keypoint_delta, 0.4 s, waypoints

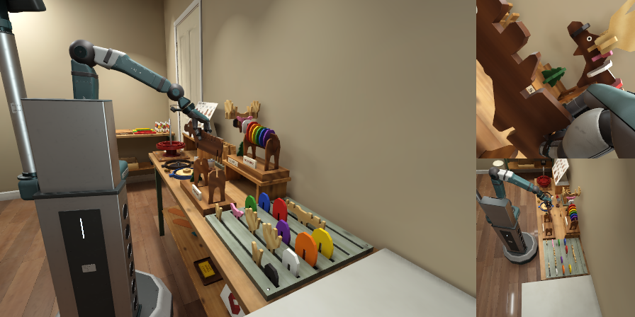R -167 194 1088, 11 98 -17, 84 0 54, 4, tips 15 37 125, 24 55 126, 7 56 125. Base. Camera 1254, 1 26 97, 100 -3 0

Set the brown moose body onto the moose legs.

R511511463503500502497500494t503517494i498490496m499493496
